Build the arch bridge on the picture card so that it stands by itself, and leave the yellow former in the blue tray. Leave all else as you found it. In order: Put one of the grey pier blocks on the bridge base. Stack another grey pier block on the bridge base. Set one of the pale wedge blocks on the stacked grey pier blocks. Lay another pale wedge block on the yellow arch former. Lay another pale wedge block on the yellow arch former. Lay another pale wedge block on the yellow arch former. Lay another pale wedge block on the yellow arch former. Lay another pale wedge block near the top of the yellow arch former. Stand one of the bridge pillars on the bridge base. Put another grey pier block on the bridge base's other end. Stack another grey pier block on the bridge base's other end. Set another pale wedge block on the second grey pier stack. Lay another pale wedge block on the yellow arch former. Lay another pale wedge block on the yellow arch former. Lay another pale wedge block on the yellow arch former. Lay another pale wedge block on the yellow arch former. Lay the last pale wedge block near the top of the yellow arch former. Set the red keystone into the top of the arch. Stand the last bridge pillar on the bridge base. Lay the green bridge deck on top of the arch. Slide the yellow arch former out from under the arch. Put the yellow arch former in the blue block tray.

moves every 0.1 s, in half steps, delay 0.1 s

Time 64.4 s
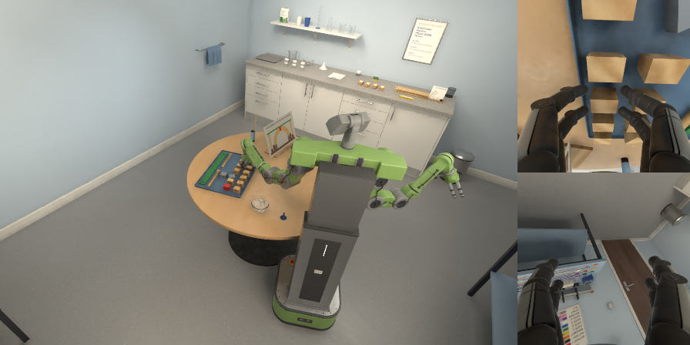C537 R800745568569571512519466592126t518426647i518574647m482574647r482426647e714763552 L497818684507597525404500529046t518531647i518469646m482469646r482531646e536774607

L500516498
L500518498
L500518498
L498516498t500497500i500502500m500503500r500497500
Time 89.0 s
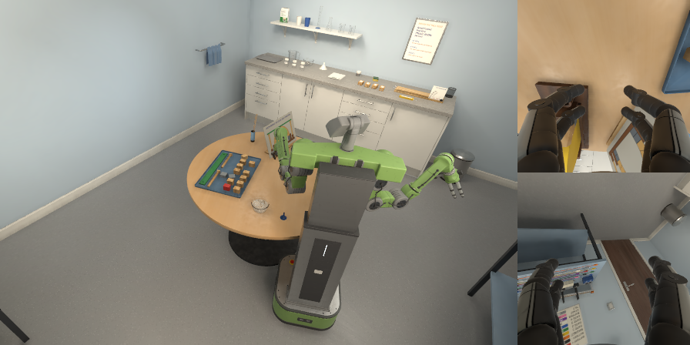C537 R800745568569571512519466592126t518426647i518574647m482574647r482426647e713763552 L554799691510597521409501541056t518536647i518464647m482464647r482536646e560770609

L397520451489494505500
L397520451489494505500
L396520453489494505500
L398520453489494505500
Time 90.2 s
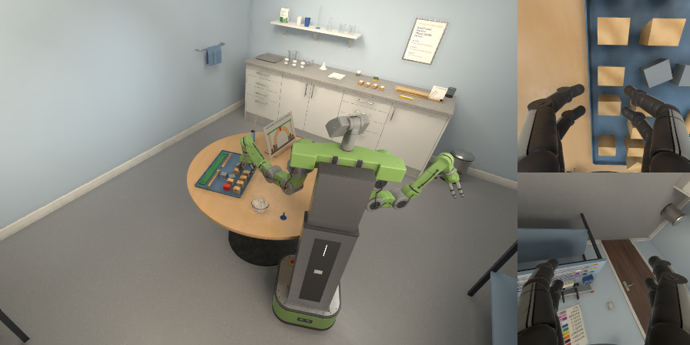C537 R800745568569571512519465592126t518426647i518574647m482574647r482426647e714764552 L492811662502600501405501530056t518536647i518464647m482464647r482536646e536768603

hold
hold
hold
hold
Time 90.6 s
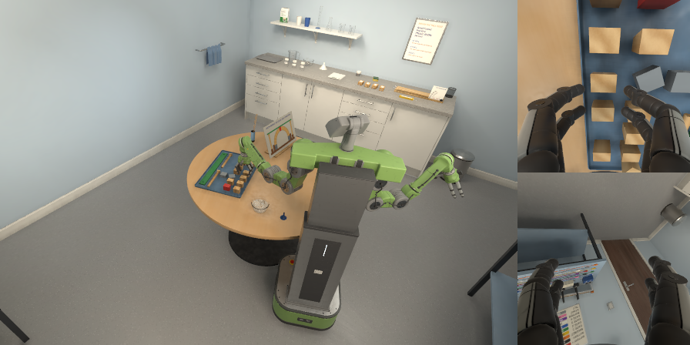C537 R800745568569571512519466592126t518426647i518574647m482574647r482426647e714764552 L490811661500600500405500530056t518536647i518464647m482464647r482536646e536768603

hold
L500500500
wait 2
L500498498
hold
L500500498
L500512498
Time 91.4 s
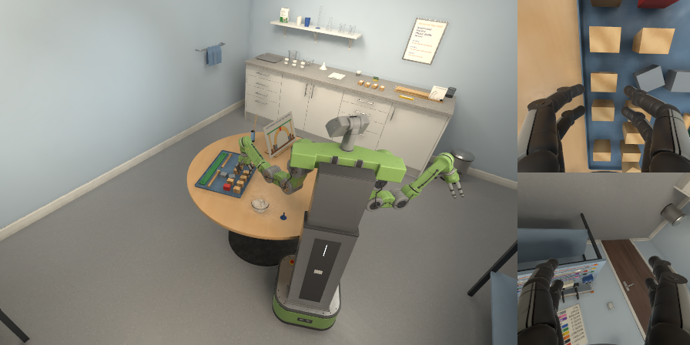C537 R800745568569571512519466592126t518426647i518574647m482574647r482426647e714764552 L490811661500600500405500530056t518536647i518464647m482464647r482536646e536769603

L500528496502500500500
L500534496
L500536496
L500532498
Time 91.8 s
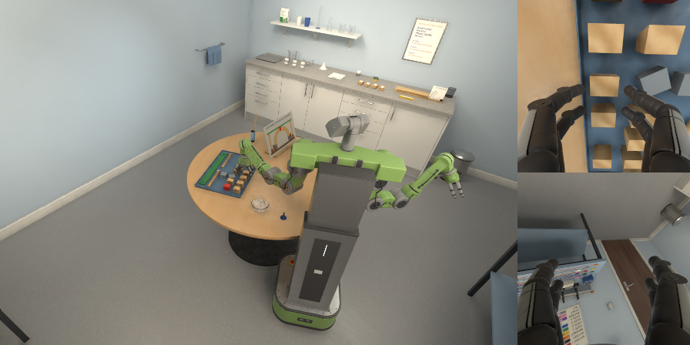C537 R800745568569571512519466592126t518426647i518574647m482574647r482426647e714764552 L490816661500600500405500530056t518536647i518464647m482464647r482536646e536771602

L498528498t500498500i500502500m500502500r500498500
L500518498t500495500i500505500m500505500r500495500
L500508498t500495500
Lt500495500i500505500m500505500r500495500
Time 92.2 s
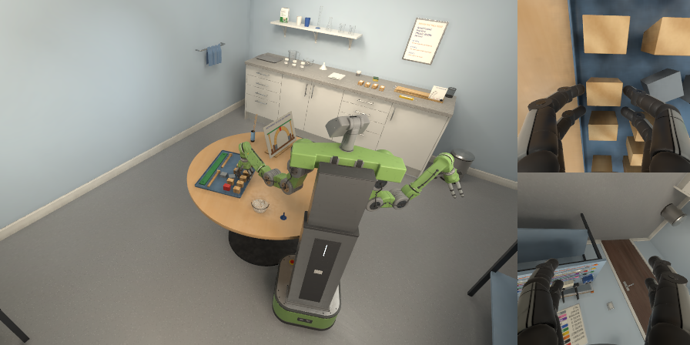C537 R800745568569571512519466592126t518426647i518574647m482574647r482426647e714764552 L490822661500600500405500530053t518535647i518465647m482465647r482535646e537774601

Lt500495500i500505500m500505500r500495500
L500500498t500495500i500505500m500505500r500495500
Lt500494499i500508499m500507499r500493499
Lt500483494i500525492m500524492r500477492
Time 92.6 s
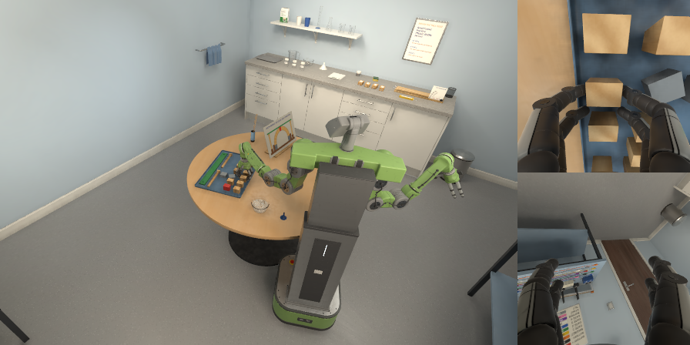C537 R800745568569571512519466592126t518426647i518574647m482574647r482426647e714764552 L490822661500600500405500530042t518529647i518470647m482471647r482529646e537774601

Lt500473489i500538483m500536484r500464484
L500498498t500478492i500532487m500524490r500476490
L498482498t500486496i500522493m500500501r500500501
L500464500t500491498i500515496m500490505r500510505
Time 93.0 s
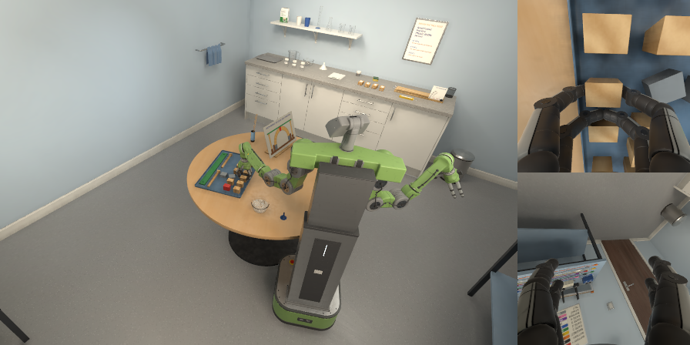C537 R800745568569571512519466592126t518426647i518574647m482574647r482426647e714764552 L490823661500600500405500530038t518527646i518472646m482495639r482506638e537775601

L506444503502500500500t500494498i500511497m500487505r500513505
L515432506t500495499i500508498m500487504r500513504
L538438518508502497500t500496499i500505499m500490503r500510503
L565456533515504492500t500497500i500503500m500492502r500508502
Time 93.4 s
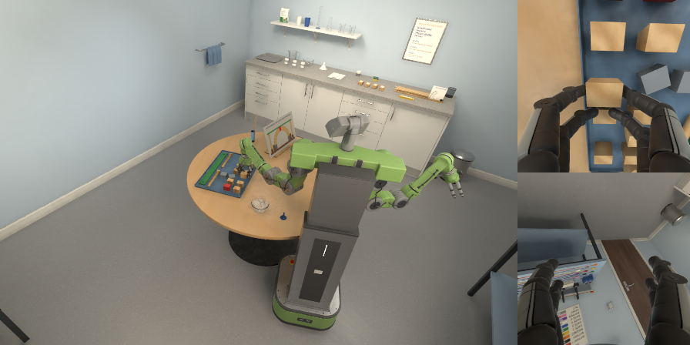C537 R800745568569571512519466592126t518426647i518574647m482574647r482426647e714764552 L492812662500600501405499530040t518528646i518472646m482483644r482517644e537770602

L584470543519504490500t500495499i500506499m500497501r500503501
L590474546521504490500t500492498i500511497m500504498r500496499
L592478546521504490500t500491497i500514496m500507497r500493497
L592478546521504488500m500506498r500494498
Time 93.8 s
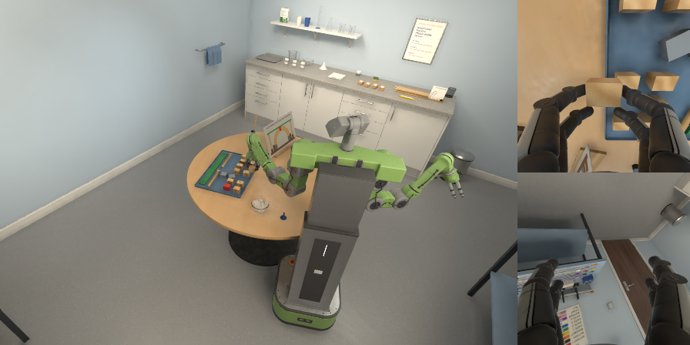C537 R800745568569571512519466592126t518426647i518574647m482574647r482426647e714764552 L508805671505599514405500532041t518528647i518471647m482477645r482523645e543769601

L589478548521506488500t500490498i500514497m500505499r500495499
L590480546521506488500m500502500r500498500
L592480546523504490500i500513497
L592478546523504490500t500492498i500511498m500497501r500503501
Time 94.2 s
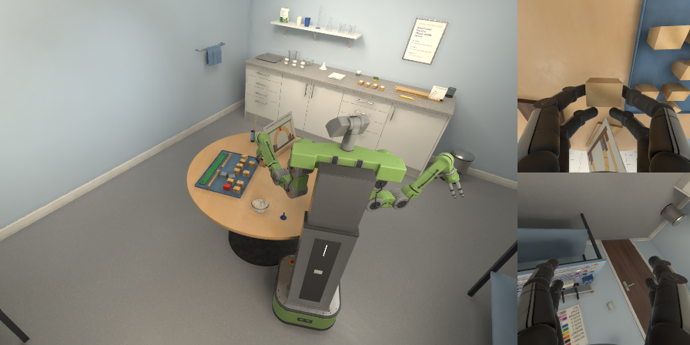C537 R800745568569571512519466592126t518426647i518574647m482574647r482426647e714764552 L527800682513595529407501536040t518528647i518472646m482484643r482516643e550771600

L590478546521504490500t500494499i500509499m500495502r500505502
L589478548521506488500t500496499i500507499m500494502r500506502
L589480548523506488500i500506499m500494502r500505502
L589478548523504488500t500497499i500505499r500504501
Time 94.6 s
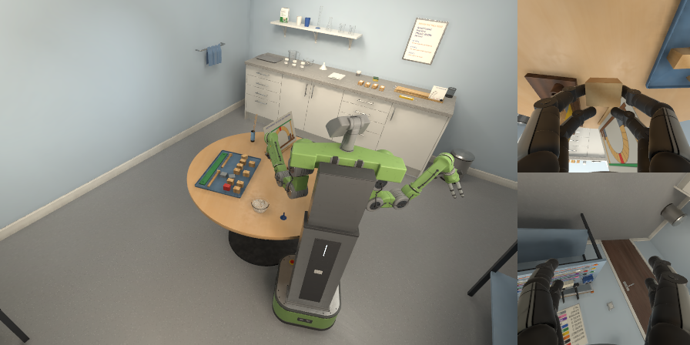C537 R800745568569571512519466592126t518426647i518574647m482574647r482426647e714764552 L547795692520588543408502539041t518528647i518471647m482480645r482520645e556774600

L588478545523504490500m500497501r500504501
L588478545523504490500i500504499m500498500
L590480546523504490500t500495499i500507498m500501499r500499499
L589478548523504490500t500492498i500511497m500505498r500495498
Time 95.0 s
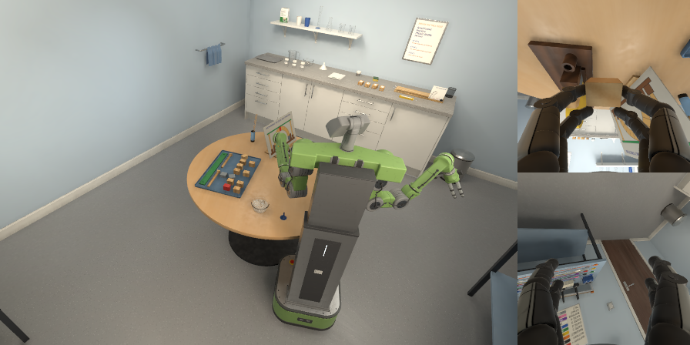C537 R800745568569571512519466592126t518426647i518574647m482574647r482426647e714764552 L567791703527579556409501542041t518528647i518471647m482476646r482524646e561776601

L589480548523506490500t500490498i500514497m500508498r500491498
L587480547523506490500t500489497i500515496m500508498r500492498
L582480543521504490500t500490498i500514497m500504499r500495499
L574480538519502490500t500493499i500511498m500499501r500501501
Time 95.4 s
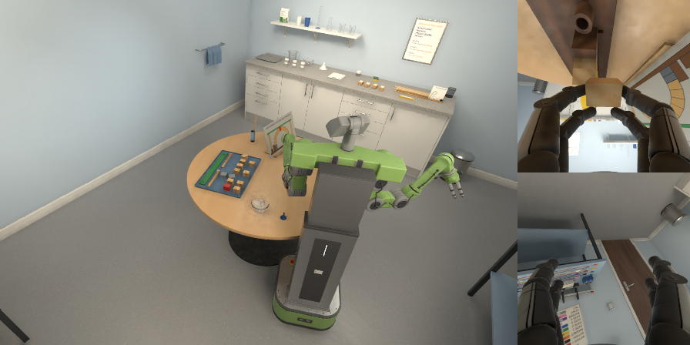C537 R800745568569571512519466592126t518426647i518574647m482574647r482426647e714764552 L586787714534567566411500546040t518528647i518471647m482483644r482517644e567778603

L557486530515502492500t500495499i500508498m500495501r500505501
L538490520513502495500t500496499i500507499m500494502r500506502
L519494510t500496499i500506499m500494501r500506501
Lt500496499i500505499r500505501
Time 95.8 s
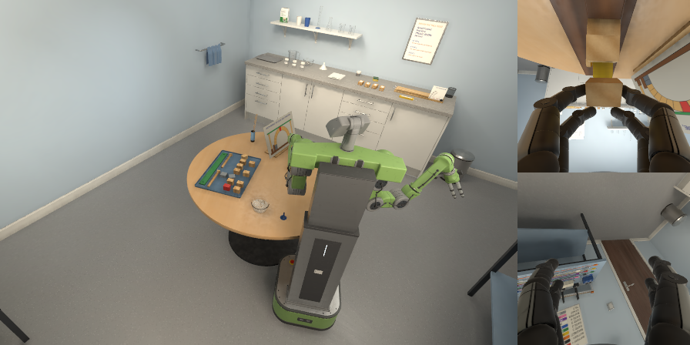C537 R801745568569571512519466592126t518426647i518574647m482574647r482426647e714764552 L600783721539558572412500547041t518528647i518471647m482480645r482520645e571778606

Lt500497499m500497500
Li500504499r500503500
Lt500495499i500507499m500501500r500499500
Lt500492498i500512497m500506499r500494498
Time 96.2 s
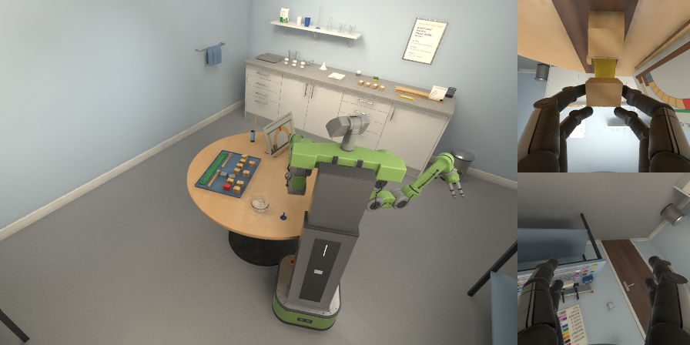C537 R800745568569571512519466592126t518426647i518574647m482574647r482426647e714764552 L601783722539557573412499547041t518528647i518471647m482476645r482525646e571778606

Lt500488497i500517495m500511497r500488497
L496500500i500516496m500509498r500491498
Lt500491498i500512497m500502500r500498500
L496498498t500493498i500509498m500496501r500504501
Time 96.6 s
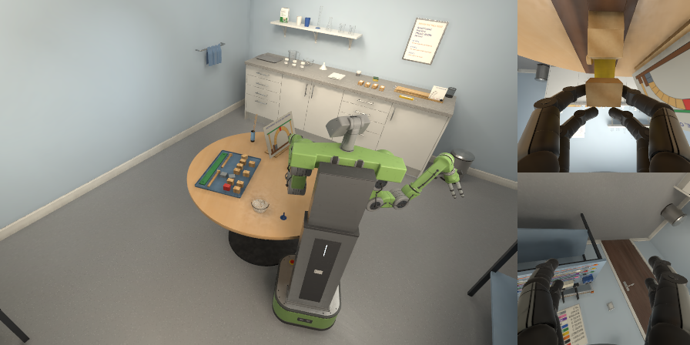C537 R801745568569571512519466592126t518426647i518574647m482574647r482426647e714764552 L600783722539557573412499547040t518528647i518472647m482485643r482515644e571778606

Lt500495499i500507499m500493502r500507502
Lt500496499i500506499m500493502r500507502
L498504500t500497499i500505499m500494501r500506501
L498516500500500498500i500505499m500496501
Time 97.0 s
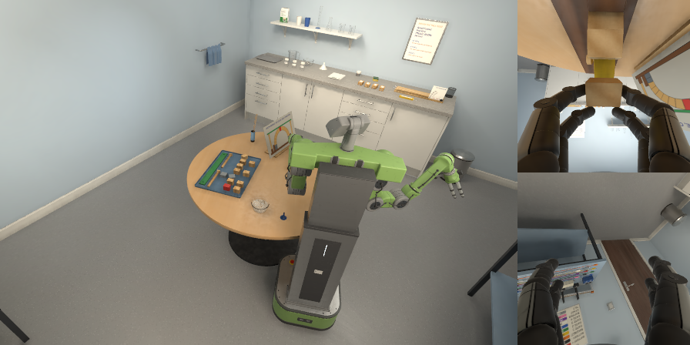C537 R801745568569571512519466592126t518426647i518574647m482574647r482426647e714764552 L600783722539557573412499547041t518528647i518471647m482478646r482522646e571778606

L496524500
L496526500500500498500t500494499i500509498m500503499r500497499
L498522500t500490498i500514497m500509498r500492498
L498518500t500487497i500518495m500513496r500488497
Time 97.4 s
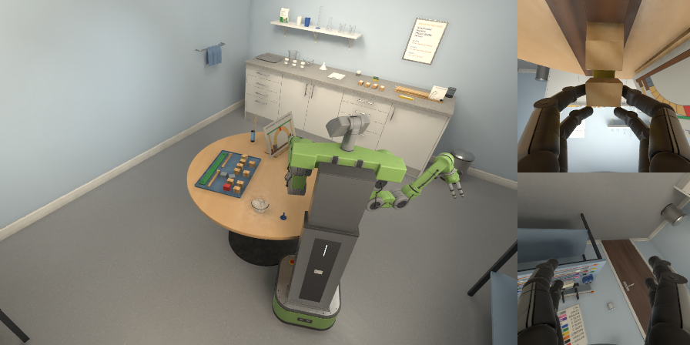C537 R801745568569571512519466592126t518426647i518574647m482574647r482426647e714764552 L600788722539556573412500548041t518528647i518471647m482477646r482523645e571780605

L498514498t500489497i500516496m500508498r500492498
L498510498t500492498i500513497m500500499r500499500
L498506500t500494499i500510498m500494502r500505502
L498502500t500495499i500508498m500492502r500507502
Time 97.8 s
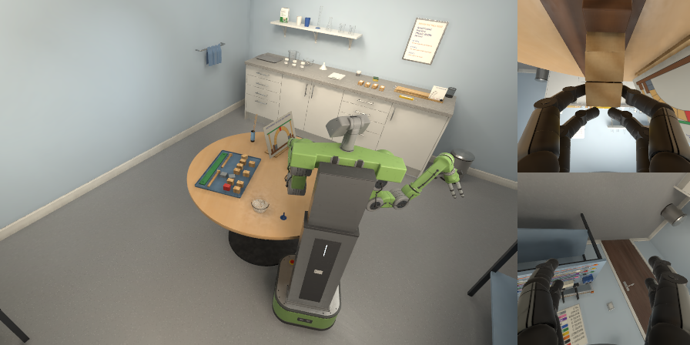C537 R801745568569571512519466592126t518426647i518574647m482574647r482426647e714764552 L600791722539556573412500547040t518528647i518471647m482485643r482515643e571781604

Lt500496499i500506499m500493502r500507502e500512502
Lt500496499m500495501r500506501
Lt500497499i500505499m500496501
Li500504499m500497501r500503500
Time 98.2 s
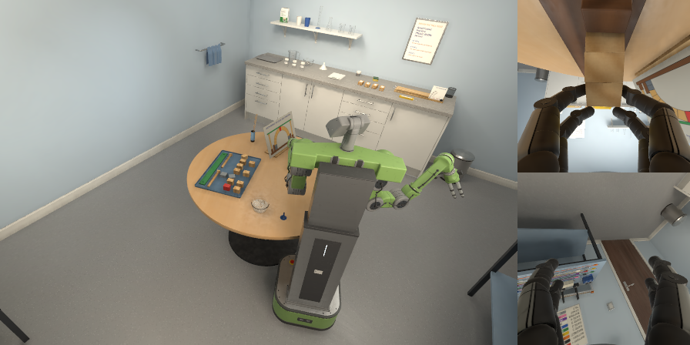C537 R801745568569571512519466592126t518426647i518574647m482574647r482426647e714764552 L600791723539556573412500547041t518528647i518471647m482478645r482523646e571782604

L498500498t500498499i500502499m500499500r500501500
Lt500499500i500501500m500502500r500498500
Lt500501500i500499500m500501499r500499500
Lt500502500i500499500m500499500r500501500
Lt500502500i500498500m500498500
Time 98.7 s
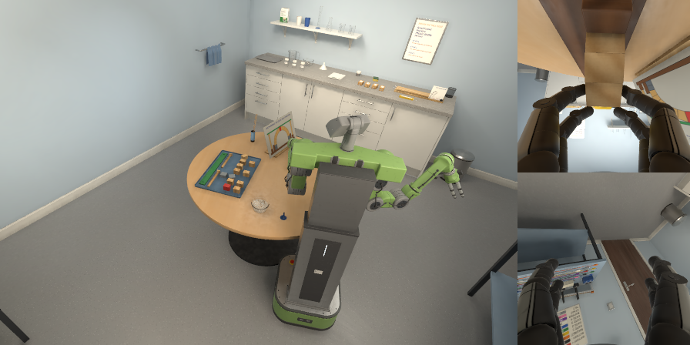C537 R801745568569571512519466592126t518426647i518574647m482574647r482426647e714764552 L600792722539556573412500547044t518530647i518469647m482477645r482523646e571782604

Lt500503500i500497500m500497500r500503500
Lt500505500i500495500m500491500r500509500
Lt500504500i500497500m500491501r500509501
Lt500502500
Lm500496501
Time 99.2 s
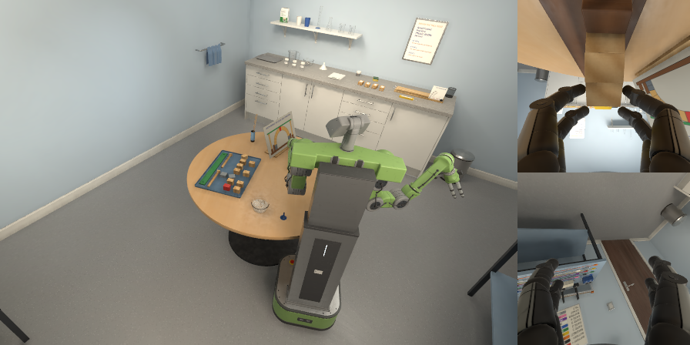C537 R801745568569571512519466592126t518426647i518574647m482574647r482426647e714764552 L600792722539556573412500547053t518535647i518466647m482469646r482532646e571782604

hold
Lr500501500
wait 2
L493484489t500502500i500498500m500497500r500503500
L486468478
L475456471498500500500r500502500
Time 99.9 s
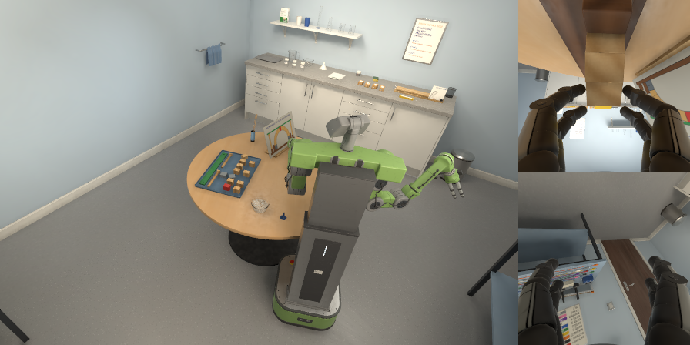C537 R801745568569571512519466592126t518426647i518574647m482574647r482426647e714764552 L600791722539556573412500548053t518535647i518465647m482466647r482535647e571782604

L465456468494500501500
L444484474485498506500
L421516486476498514500
L408538492468500517500
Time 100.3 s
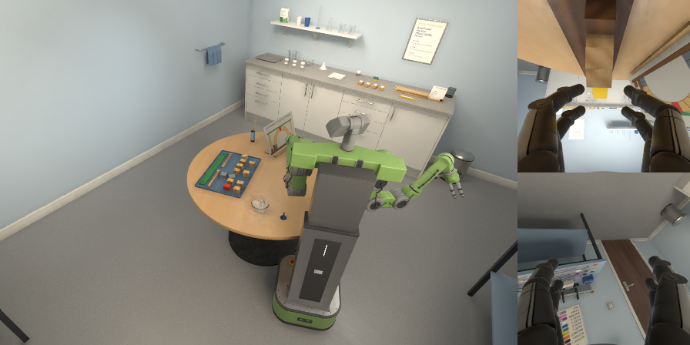C537 R801745567569571512519465592126t518426647i518574647m482574647r482426647e714764552 L593784716537561570412501547056t518536647i518464647m482464647r482536647e569780603

L404542494466500517500
L404542494466498519500
L406542494468498519500
L416536493470498515500
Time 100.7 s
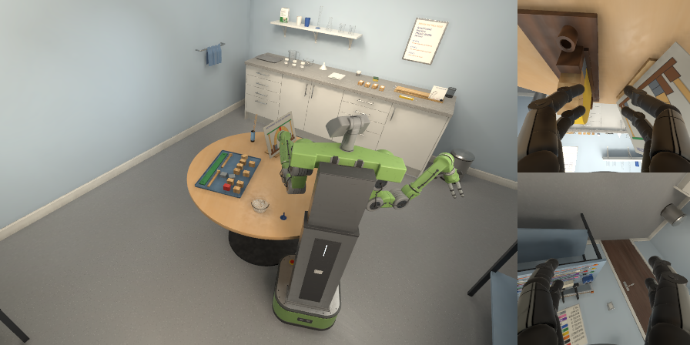C537 R800745568569571512519466592126t518426647i518574647m482574647r482426647e714764552 L573793714529579554411501546056t518536647i518464647m482464647r482536647e563774610

L428530492474498513500
L446524494481498512500
L464516496487498509500
L480506498
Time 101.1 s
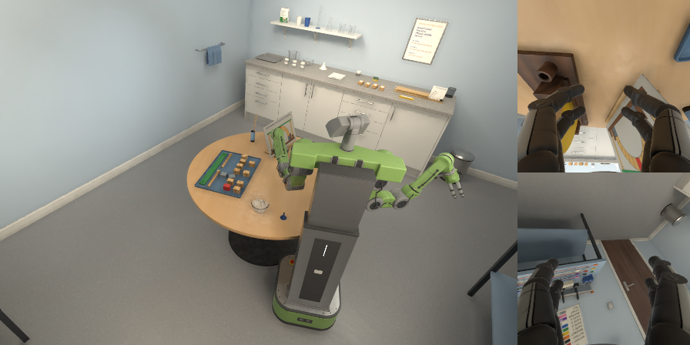C537 R800745568569571512519466592126t518426647i518574647m482574647r482426647e714764552 L557801712520590538411501545056t518536647i518464647m482464647r482536647e558768616

hold
hold
hold
hold
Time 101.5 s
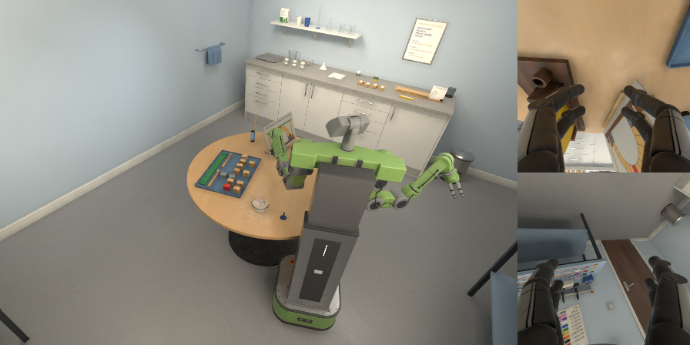C537 R800745568569571512519466592126t518426647i518574647m482574647r482426647e714764552 L555802712518591536410500545056t518536647i518464647m482464647r482536647e557767617

hold
hold
L500498498
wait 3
B499504503
B498516510
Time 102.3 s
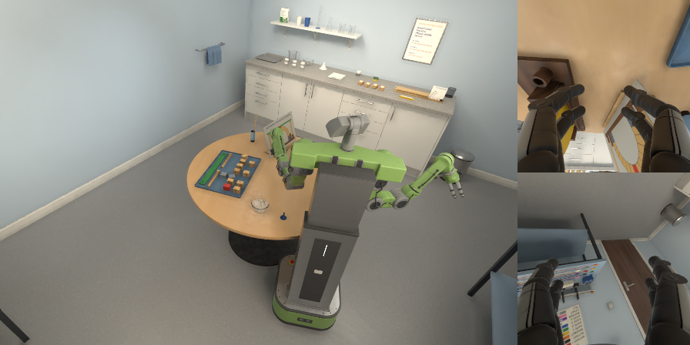C537 R800745568569571512519466592126t518426647i518574647m482574647r482426647e714764552 L555802712518591536410500544056t518536647i518464647m482464647r482536647e558767617

L496500500 B496531519
B494545527
B492552532
B492553533
